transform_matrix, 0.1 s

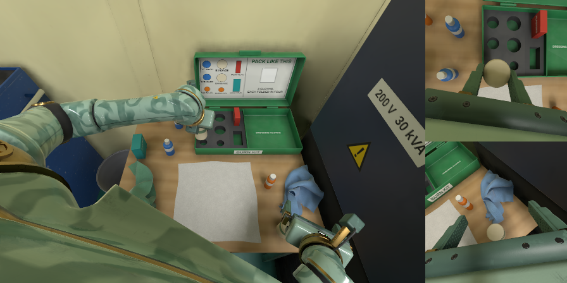R 336 -121 158, 74 -1 -67, -1 -100 0, 110. L 458 277 164, 45 14 -88, 28 -96 0, 43. Base. Head 29 54. Camera 105 35 663, 51 28 -81, 48 -88 0
right matrix: 0.670 -0.012 0.742 0.336 -0.010 -1.000 -0.008 -0.121 0.742 -0.002 -0.670 0.158; gripper: 0.110
left matrix: 0.845 0.285 0.453 0.458 0.249 -0.959 0.138 0.277 0.473 -0.004 -0.881 0.164; gripper: 0.043
base: 0.000 0.000 0.000
head: 0.501 0.949

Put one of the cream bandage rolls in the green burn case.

right matrix: 0.670 -0.012 0.742 0.336 -0.010 -1.000 -0.007 -0.121 0.742 -0.002 -0.670 0.158
left matrix: 0.845 0.285 0.452 0.505 0.249 -0.959 0.138 0.276 0.473 -0.004 -0.881 0.161; gripper: 0.039
head: 0.498 0.949
